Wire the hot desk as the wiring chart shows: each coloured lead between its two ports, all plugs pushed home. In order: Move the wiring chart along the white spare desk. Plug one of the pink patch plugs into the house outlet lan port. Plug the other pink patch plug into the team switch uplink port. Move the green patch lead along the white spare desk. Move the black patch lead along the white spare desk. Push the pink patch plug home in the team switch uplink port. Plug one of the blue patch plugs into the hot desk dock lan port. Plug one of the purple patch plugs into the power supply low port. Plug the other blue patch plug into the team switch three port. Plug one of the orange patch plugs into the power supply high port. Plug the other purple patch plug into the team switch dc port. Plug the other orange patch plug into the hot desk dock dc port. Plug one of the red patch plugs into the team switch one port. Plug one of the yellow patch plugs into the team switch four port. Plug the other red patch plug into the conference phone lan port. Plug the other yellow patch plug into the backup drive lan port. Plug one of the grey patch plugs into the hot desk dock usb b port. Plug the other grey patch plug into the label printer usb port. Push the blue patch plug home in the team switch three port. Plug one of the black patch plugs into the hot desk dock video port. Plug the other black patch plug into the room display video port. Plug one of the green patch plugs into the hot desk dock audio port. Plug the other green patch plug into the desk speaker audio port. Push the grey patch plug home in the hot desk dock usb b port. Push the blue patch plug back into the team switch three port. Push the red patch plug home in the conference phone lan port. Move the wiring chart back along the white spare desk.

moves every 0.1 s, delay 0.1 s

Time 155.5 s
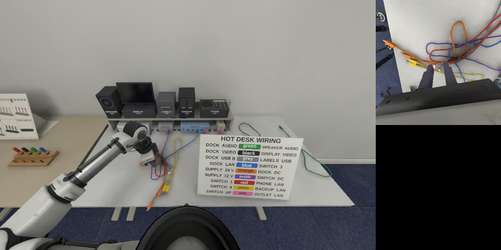C543 R460640330509600503461501592025e410588248 E500543

B500487500
hold
hold
hold
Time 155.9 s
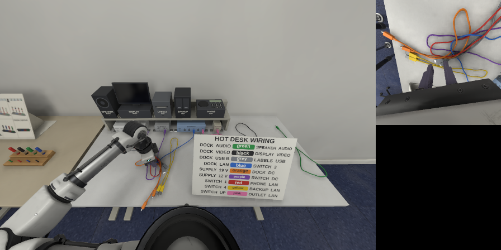C543 R460640330509600503461501592025e412588248 E500543

hold
hold
R499500494500509500500
R498500487500519499500
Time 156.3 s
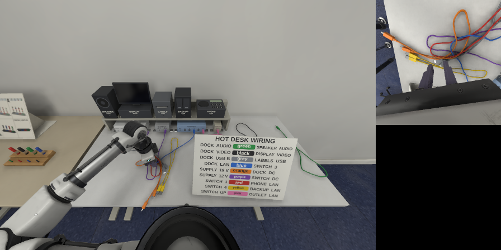C543 R460640329510600502465501594025e412588248 E500543

R497500480500529498500
R495500476501536497500
R495500473500540497500e501499478
R495499472499542498500e500496479
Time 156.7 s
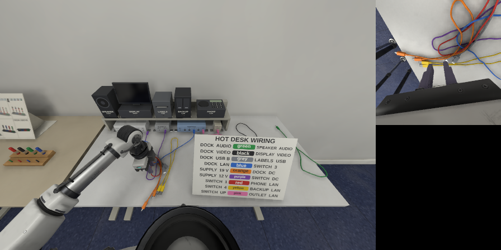C543 R459640321513599498506501600025e412589241 E500543

R496499471499543498500e501497483
R495500471499542498500e502499483
R495500472498542498500e502498485
R495500472498542498500e502491486
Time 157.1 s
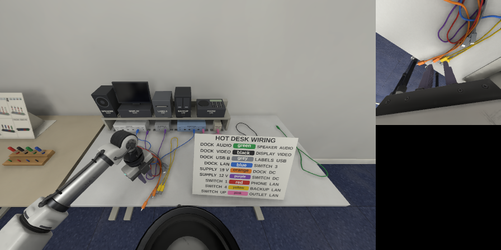C543 R457639308512599489563501578025e413588233 E500543

R496501472497543498500e501477487
R496503473497543499500e500477488
R496507476497543499500
R497514478497542499500
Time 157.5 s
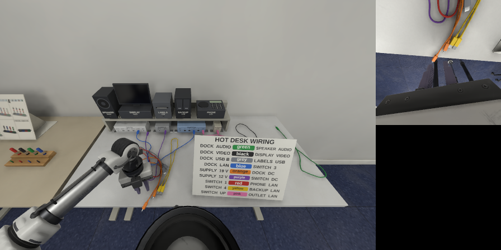C543 R455641297505598479596501526025e414581228 E500543

R497517484498537500500e501500494
R498520487498531500500
R499519492498523500500
R499516495499515500500
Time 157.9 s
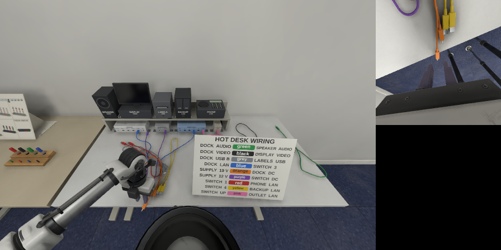C543 R454649290494597476597500476025e414582225 E500543

R500508498500507500500
R500502499500502500500
hold
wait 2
R500508501502503499500
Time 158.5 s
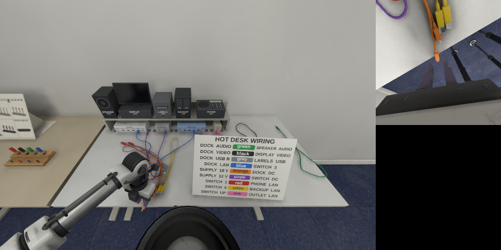C543 R454652289492597476594500467025e414583225 E500543

R500516502504506499500
R501521502503506499500
R501522502503504499500
R500519501
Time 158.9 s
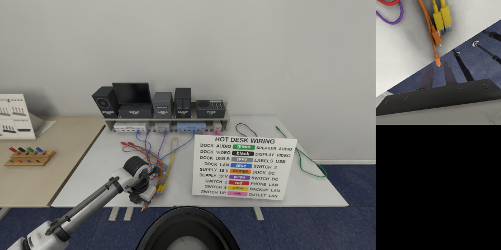C543 R454657290492598480592500461025e415586224 E500543

R500513500
R500506500
hold
hold
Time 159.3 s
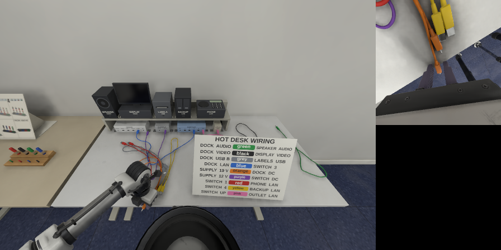C543 R454663290492598482591500459025e415589223 E500543

R500500500500500500475
hold
hold
hold
hold
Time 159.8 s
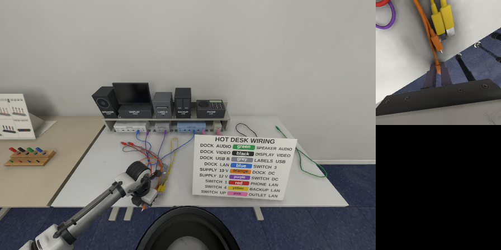C543 R454663290492598482591500459011e415589223 E500543

hold
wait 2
R500488502500497500500
R500475505500493500500
R500466511500484500500
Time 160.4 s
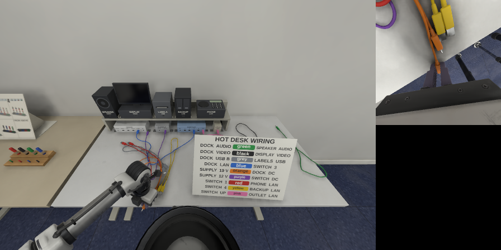C543 R454662291492598482592500461011e415589223 E500543

R500463517499475500500
R500465522499468500500
R500470526499465500500
R499478531500463500500e496495525
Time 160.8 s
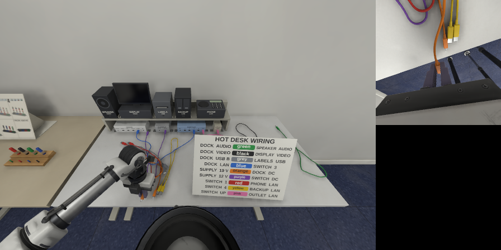C543 R454645298499598480600500499011e413585231 E500543

R499487536500463500500e496496527
R499494539500463499500e498501529
R499498541500464499500e499503529
R499500541500464500500e499504526
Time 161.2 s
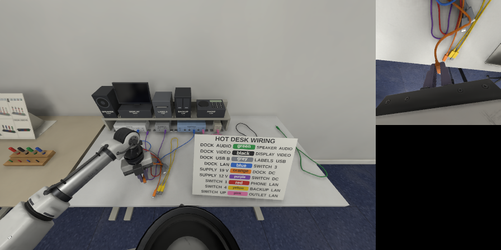C543 R454640311509598481589501545011e412584240 E500543

R499501541500464500500e500503526
R499500541500464500500e501502525
R499500541500464500500e502501525
R499500541500464500500e502502522
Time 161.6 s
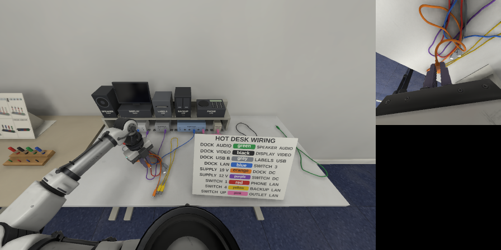C543 R453640331518598488549501587011e412585254 E500543

R499501540501464500500e503502522
R498500541501464500500e503499521
R498500541501464500500
R499500541500464500500
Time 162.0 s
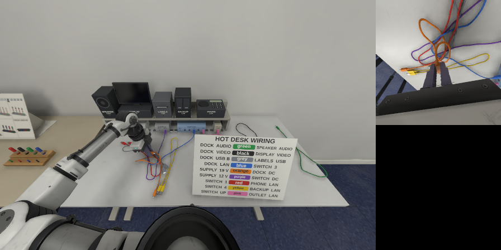C543 R453640346521598498505501600011e413585261 E500543

R499500541500464500500
R498500540501464500500e506497523
R498500540501464500500e507495524
R499500541501465500500e508497524
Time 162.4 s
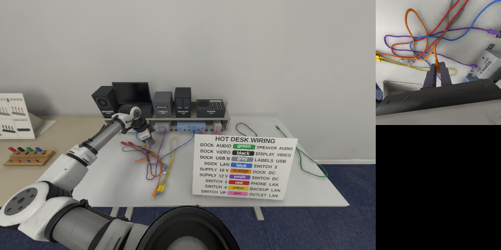C543 R452640363520598508454502589011e415585271 E500543

R499501541501464500500e510498527
R499505539501464500500e511498527
R499510536501464500500e512499526
R499519532501464500500e512505523
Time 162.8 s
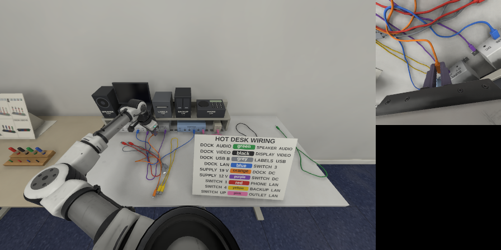C543 R451641380512598517415501553011e419584283 E500543

R499528527501466500500e512509521
R500534522501474500500
R501532519501482501500
R501525513500490501500
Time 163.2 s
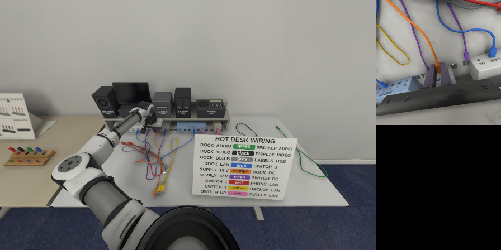C543 R451652392503598522400501509011e425587292 E500543

R501518508500495500500
R500509504
hold
hold
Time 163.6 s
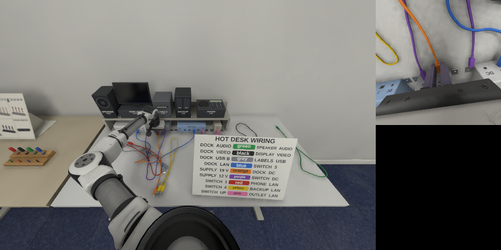C543 R451660396500598522400500499011e428592297 E500543

hold
R500499503
R500499507
R500500507
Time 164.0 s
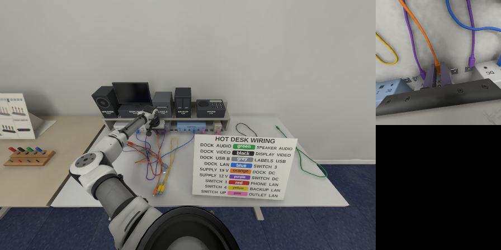C543 R451660398500598522400500499011e429592298 E500543

R500500506
R500500506
R501501506
hold
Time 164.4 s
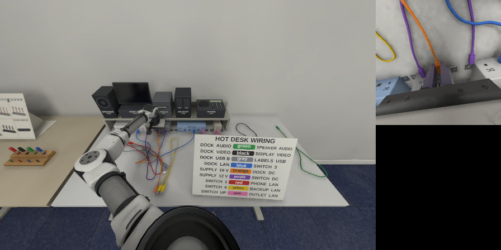C543 R451660399500598521400500499011e430592300 E500543

R501501504
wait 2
R501501504
R501500505
R501500508
R501500510
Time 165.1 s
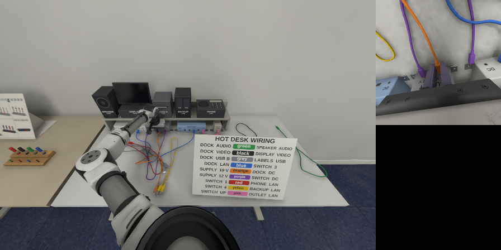C543 R451660400500598521400500499011e430592300 E500543

R501500511
R501500509
Re502497503
hold
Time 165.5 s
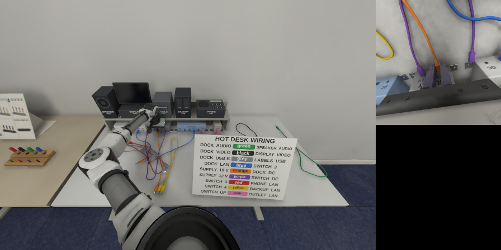C543 R451660401500598520400500499011e431591302 E500543

R500500506
R500500503
R501500501
R501500499
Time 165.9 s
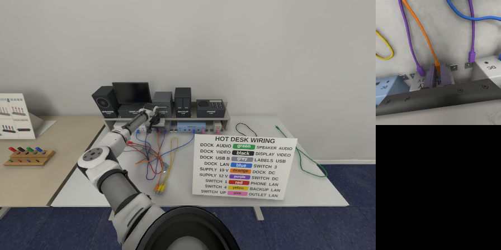C543 R451659401500598521400500499011e431591301 E500543

hold
R501500499
hold
hold
R501500502502500500500
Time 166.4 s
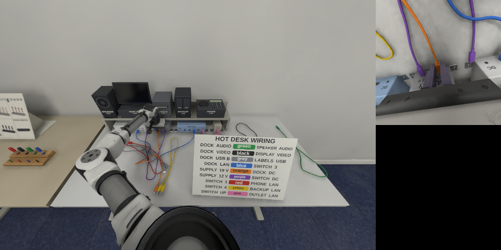C543 R451660401500598522400500499011e430591300 E500543

R501500504503500500500
R501500506503501500500
R500500508503501500500
R500500508504500500500
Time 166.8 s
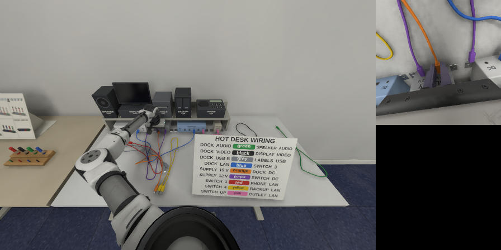C543 R451660401500597523400500499011e430592300 E500543

hold
R500500508502500500500
R501500508500500500500
R501499508499500500500
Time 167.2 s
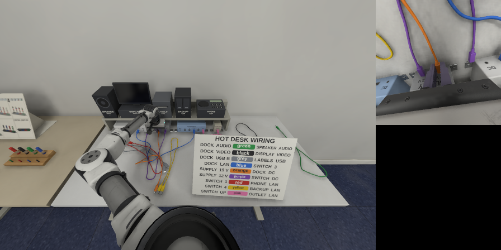C543 R451660401500597523400500499011e431591301 E500543

R501499508499500500500
R501500508498500500500
R501499508499500500500
R501500508
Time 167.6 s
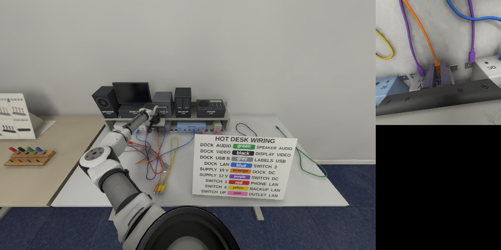C543 R451660401500598519400500499011e432591303 E500543

R501500508501500500500
R501500505503500500500
R501500503504500500500
R501500502
